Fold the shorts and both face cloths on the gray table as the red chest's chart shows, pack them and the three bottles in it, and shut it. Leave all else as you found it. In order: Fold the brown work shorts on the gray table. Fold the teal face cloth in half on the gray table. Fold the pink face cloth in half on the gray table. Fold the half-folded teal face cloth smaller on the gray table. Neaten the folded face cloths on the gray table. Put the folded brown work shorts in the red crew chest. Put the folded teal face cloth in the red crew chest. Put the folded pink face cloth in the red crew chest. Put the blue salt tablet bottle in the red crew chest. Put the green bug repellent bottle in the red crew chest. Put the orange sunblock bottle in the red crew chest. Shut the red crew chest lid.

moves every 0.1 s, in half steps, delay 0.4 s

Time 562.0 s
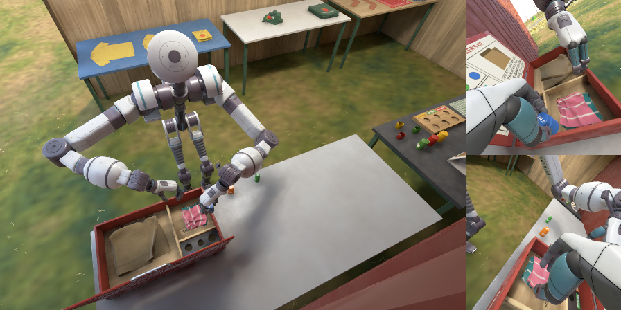C552 R417796408503599488593502538039t521529653i530588655m506588654e286735436 L469791392500600501579499561025t522466653i530420654m506422654e550778494

L455512437
L456518440
L458522441
L460526445
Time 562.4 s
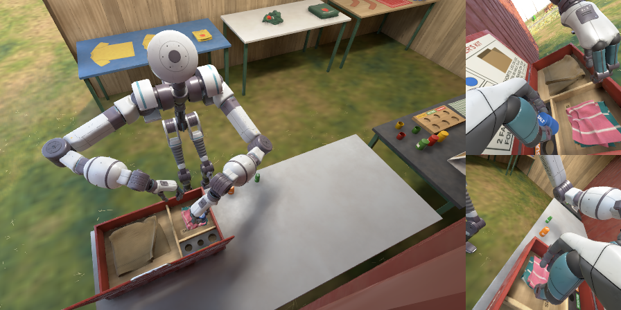C552 R417796408503599488593502538039t521529653i530588655m506588654e286735436 L458791376500600501579499561025t522466653i530420654m506422654e537775479

L465530448
L469536454
L473538459
L476542465
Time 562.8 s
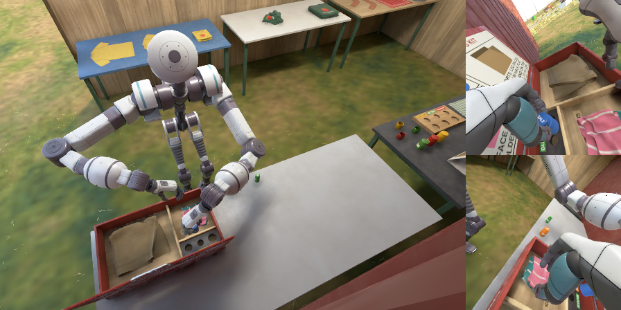C552 R417796408503599488593502538039t521529653i530588655m506588654e286735436 L451795366500600501579499561025t522466653i530420654m506422654e529773472

L482546471
L487546479
L490544485
L495542493
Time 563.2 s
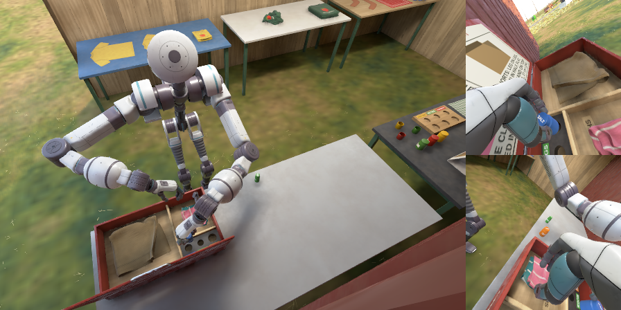C552 R417796408503599488593502538039t521529653i530588655m506588654e286735436 L443803356500600501579499561025t522466653i530420654m506422654e517774465

L499540497t500491498i500506499m500503499
L498528499
hold
hold
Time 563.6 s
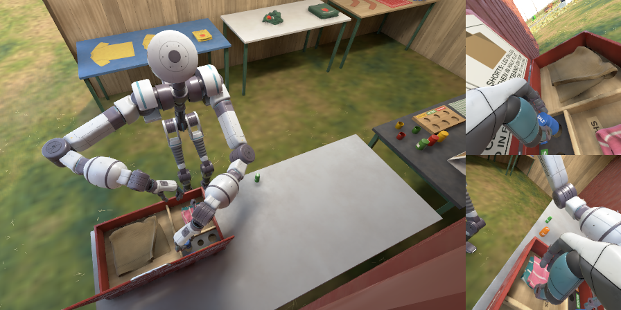C552 R417796408503599488593502538039t521529653i530588655m506588654e286735436 L441812352500600501579499562025t522466653i530420654m506422654e513777465

hold
hold
L502502501
L500506500e504496500
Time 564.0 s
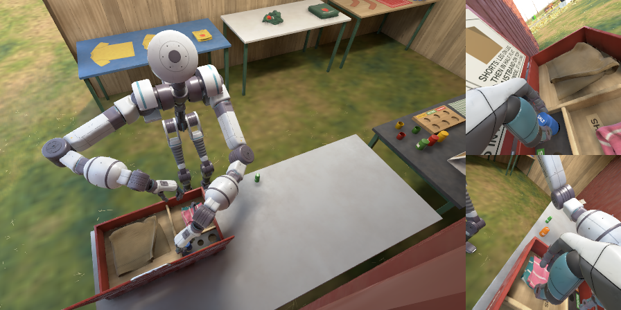C552 R417796408503599488593502538039t521529653i530588655m506588654e286735436 L441816352500600500579500561025t521466653i530419655m506422654e512778465

L500508500
L500508500
L502508501
L500510500
L500510500
L500510500
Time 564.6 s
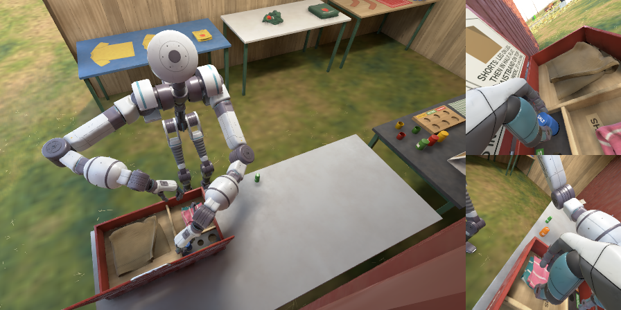C552 R417796408503599488593502538039t521529653i530588655m506588654e286735436 L441817352500600500579500561025t521466653i530419655m506422654e513778465

L500510500
L500510500
L500510500
L500510500
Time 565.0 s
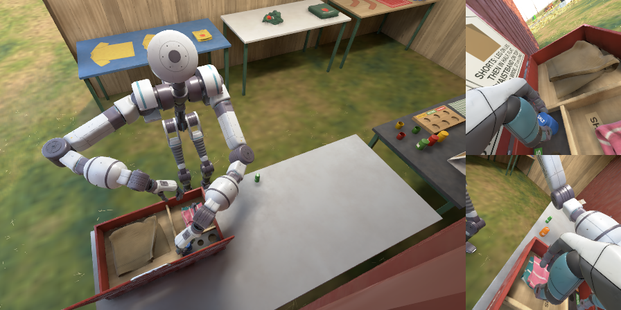C552 R417796408503599488593502538039t521529653i530588655m506588654e286735436 L441819352500600500579500562025t521466653i530419655m506422654e512779466

L500510500
L500510500
L500508500
L500510500
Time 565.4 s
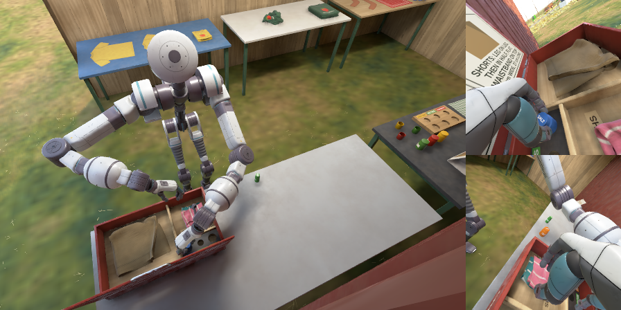C552 R417796408503599488593502538039t521529653i530588655m506588654e286735436 L441821352500600500579500562025t521466653i530419655m506422654e512780466

L500510500
L500510500
hold
L500500500t501489498i500508498
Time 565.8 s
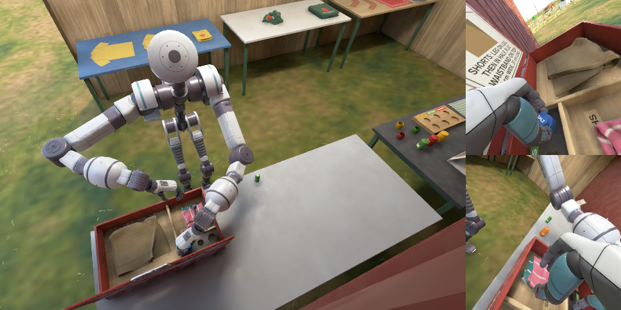C552 R417796408503599488593502538039t521529653i530588655m506588654e286735436 L441823352500600500579500562025t521466653i530419655m506422654e512781466

hold
L500500500
hold
hold
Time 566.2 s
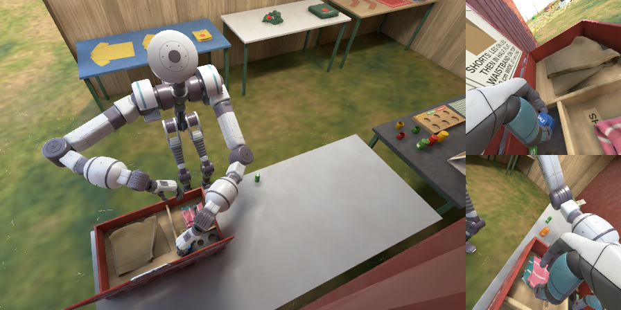C552 R417796408503599488593502538039t521529653i530588655m506588654e286735436 L441824352500600500579500561025t521466653i530419655m506422654e511781466

hold
Lt501490498i499507498
Lt500496499i500503499m500501499
Lt500501500i500499500m500499500
hold
Li500499500m500499500
Lt500501500i500499500m500499500
Li500498500m500498500
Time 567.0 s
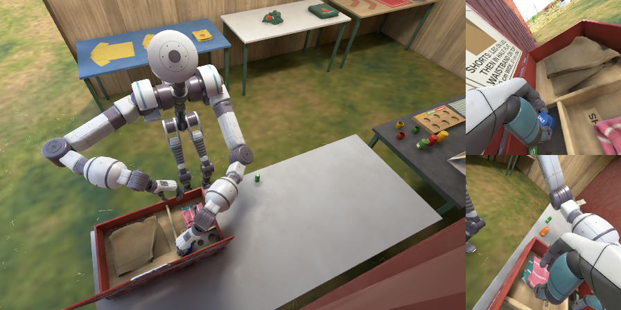C552 R417796408503599488593502538039t521529653i530588655m506588654e286735436 L441824352500600500579500562026t521467653i530419655m506422654e511781466

Lt500501500
hold
Lt500503500i500497500m500496500
Lt500502500m500494500
Lt500501500m500495500
hold
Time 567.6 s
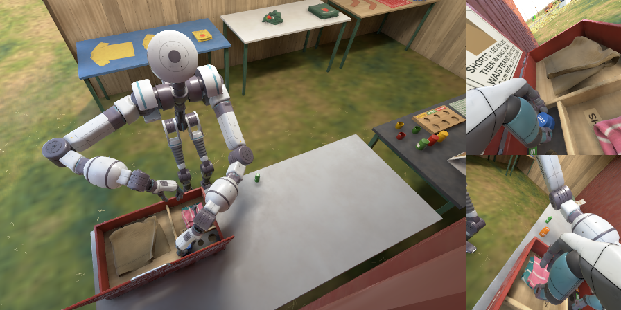C552 R417796408503599488593502538039t521529653i530588655m506588654e286735436 L441824352500600500579500562031t521469653i530416655m506419654e511781466

L500498500
Li499499500
L500496500
L500498500
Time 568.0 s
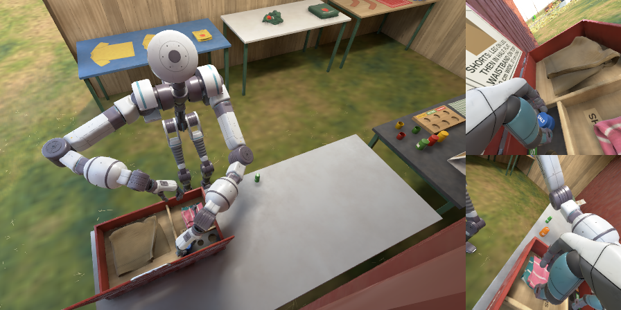C552 R417796408503599488593502538039t521529653i530588655m506588654e286735436 L441824352500600500579500562036t521471653i530414655m506414654e511781466

hold
hold
L500486500
L499468502
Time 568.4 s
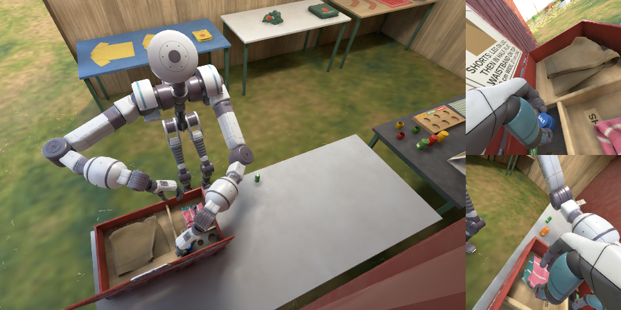C552 R417796408503599488593502538039t521529653i530588655m506588654e286735436 L441824352500600500579500562037t521471653i529413655m506414654e512781466

L501454503
L502452504
L505450507
L509446512
L514446520
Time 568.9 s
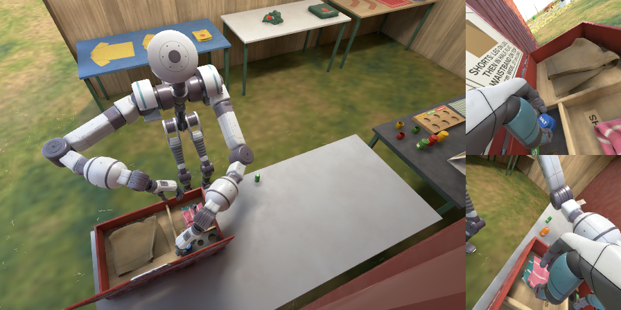C552 R417796408503599488593502538039t521529653i530588655m506588654e286735436 L441820352500600500579500562037t521471653i529413655m506414654e513779466

L519446527
L526450536500500500500
L533452542t500501500i501499500m500499500
L538460550e555494529
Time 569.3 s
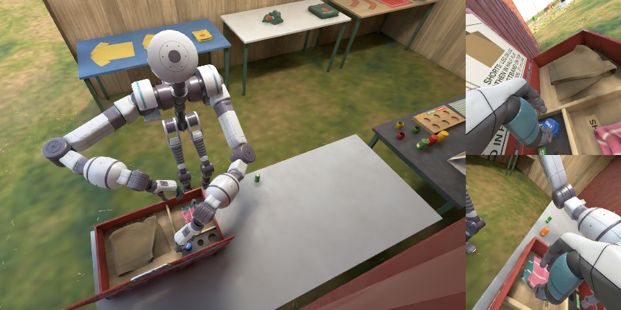C552 R417796408503599488593502538039t521529653i530588655m506588654e286735436 L443809354500600500579500562037t521471653i529413655m506414654e516776466

L542466554m500499500e557496533
L548472557t500502500i500498500m500498500e558500540
L550476561i500499500e557504545
L553480565t500503500i500498500m500497500
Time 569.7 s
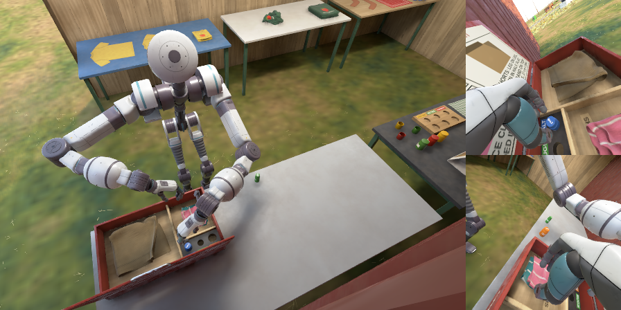C552 R417796408503599488593502538039t521529653i530588655m506588654e286735436 L447800360500600499579500562037t521471653i529413655m506413654e523775469

L556484567t500501500i500499500m500499500
L558486568t500503500i500497500m500498500
L560488569t500501500i500499500m500499500
L561492570t501503500i500497500m500497500
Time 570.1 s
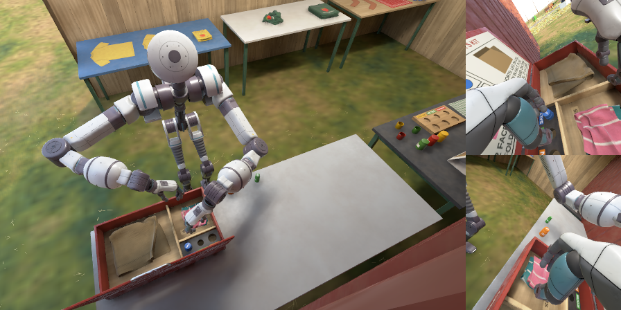C552 R417796408503599488593502538039t521529653i530588655m506588654e286735436 L458793374500600499579500562041t521472653i530411655m506411655e538776480

L563494571t501501500i500499500m500499500
L563496571t500503500i500497500m500497500
L562496573t500501500i500499500m500499500
L564500574t500503500i500497500m500497500
